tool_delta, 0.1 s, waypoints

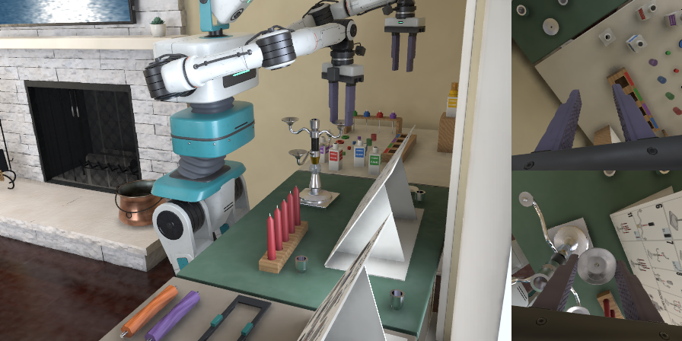R 239 369 1448, -1 100 0, 55 0 -83, 53. L 495 266 1734, 0 100 0, -65 0 76, 46. Base. Camera 1426, -2 34 94, 100 5 0

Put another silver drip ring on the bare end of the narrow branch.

R500500505500500500494 L500500500500500501500 B500500500
